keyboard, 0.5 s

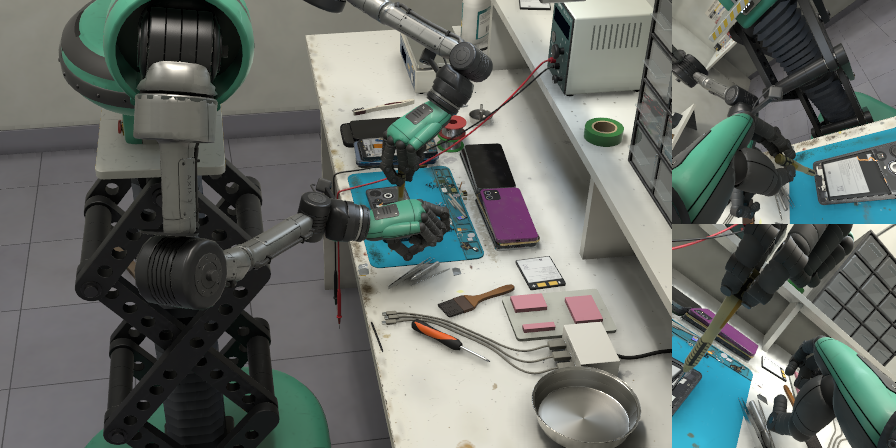R 150 1073 1444, 61 79 8, 78 -62 11, 16, tips 17 25 106, 17 68 107, 6 44 74, -10 41 66, -21 39 60. L 102 999 1544, -5 100 -6, 89 7 45, 5, tips 14 -38 124, 24 -57 125, 6 -58 125, -10 -43 56, -22 -42 51. Base. Camera 1888, -1 58 81, 100 1 0

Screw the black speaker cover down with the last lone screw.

L> d3 s2 e32 x5 thumb 0 -1 0 index 0 1 0 middle 0 1 0
